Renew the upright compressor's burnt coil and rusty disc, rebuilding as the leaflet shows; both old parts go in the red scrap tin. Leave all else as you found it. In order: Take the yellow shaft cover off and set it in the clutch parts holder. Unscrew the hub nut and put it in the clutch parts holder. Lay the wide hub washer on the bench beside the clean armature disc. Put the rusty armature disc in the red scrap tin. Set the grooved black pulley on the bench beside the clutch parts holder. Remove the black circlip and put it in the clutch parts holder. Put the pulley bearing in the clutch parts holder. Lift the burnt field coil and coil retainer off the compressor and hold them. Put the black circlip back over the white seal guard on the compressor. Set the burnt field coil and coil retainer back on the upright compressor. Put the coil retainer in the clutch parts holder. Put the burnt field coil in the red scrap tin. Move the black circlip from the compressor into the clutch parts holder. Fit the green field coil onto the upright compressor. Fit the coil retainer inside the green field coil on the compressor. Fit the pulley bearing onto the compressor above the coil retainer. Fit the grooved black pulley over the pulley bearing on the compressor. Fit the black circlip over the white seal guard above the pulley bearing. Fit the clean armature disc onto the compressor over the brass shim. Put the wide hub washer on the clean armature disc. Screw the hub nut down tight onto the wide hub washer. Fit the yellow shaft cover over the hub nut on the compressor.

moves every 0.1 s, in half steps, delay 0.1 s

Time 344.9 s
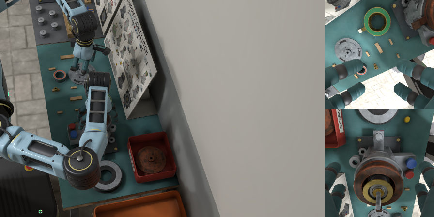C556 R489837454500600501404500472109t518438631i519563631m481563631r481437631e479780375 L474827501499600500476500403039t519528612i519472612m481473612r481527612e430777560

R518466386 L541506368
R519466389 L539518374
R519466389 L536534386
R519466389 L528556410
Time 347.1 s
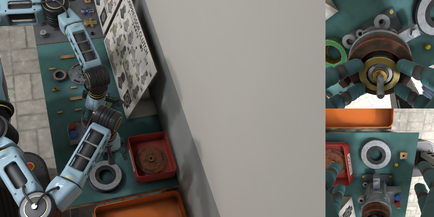C556 R497826417500600500404500472108t518438631i519562631m481563631r481437631e459784352 L486845468500600500476500403039t519528612i519472612m481473612r481527612e444785532

Lt500497498i500503498m500503498r500498498
Lt500501500i500501500m500500499r500501500
Lt500498499i500503499m500503499r500497499
Li500505499m500504499r500495499
Lt500497499i500505498r500495498
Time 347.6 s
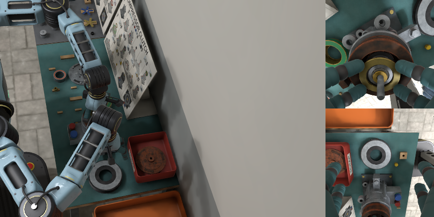C556 R497826417500600500404500472108t518438631i519562631m481563631r481437631e459784352 L486845468500600500476500403036t519526610i519474611m481475610r481526611e444785532

L497500500t500498499m500503499
Lt500498499m500503498
Lt500496498i500505497m500505497r500495497
Lm500506497r500494497
Lt500495498i500506497m500507497
Li500507497r500493497
Lt500495497i500507496m500508496r500493496
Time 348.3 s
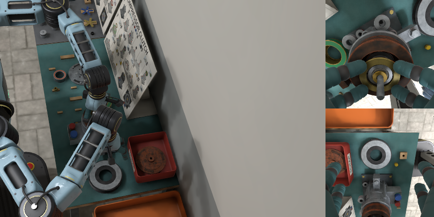C556 R497826417500600500404500472108t518438631i519562631m481563631r481437631e459784352 L486845468500600500476500403030t519523609i519477609m481477609r481523609e444785532

L497498500t500494497i500508496m500509496r500492496
L497492500
L497468500
L498440503
L498416503i500509495m500510495r500491495
R495500507 L494406505
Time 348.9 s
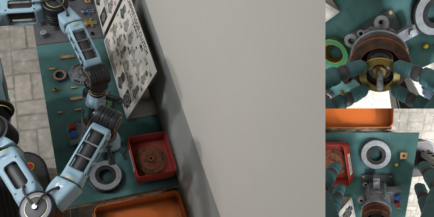C556 R497826417500600500404500472108t518438631i519562631m481563631r481437631e459784352 L486841468500600500476500403030t519523609i519477609m481477609r481523609e444783532

R489510541 L485414521500498500500
R480522581e549480539 L474434541502494501500
R475530612 L459470569502490501500e478480567
R473532623 L447504590500486500500e469496590
